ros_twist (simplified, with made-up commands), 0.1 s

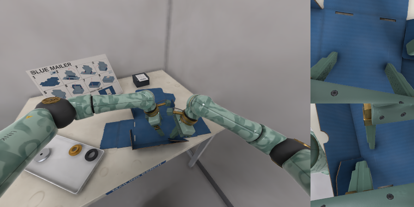R 447 -86 40, -6 39 -92, 99 15 0, 0. L 523 -33 17, 2 -36 -93, -100 -4 0, 97. Base. Head 0 42. Camera 174 0 497, 74 0 -67, 0 -100 0

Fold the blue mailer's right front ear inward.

right_twist: {linear: {x: -0.045, y: 0.019, z: -0.021}, angular: {x: -0.08, y: -0.01, z: -0.01}}
right_gripper: {position: 0.000}
left_twist: {linear: {x: 0.000, y: 0.000, z: 0.000}, angular: {x: 0.00, y: 0.00, z: 0.00}}
left_gripper: {position: 0.099}
cmd_vel: {linear: {x: 0.000, y: 0.000}, angular: {z: 0.00}}
head: {pan: 0.00, tilt: 0.00}
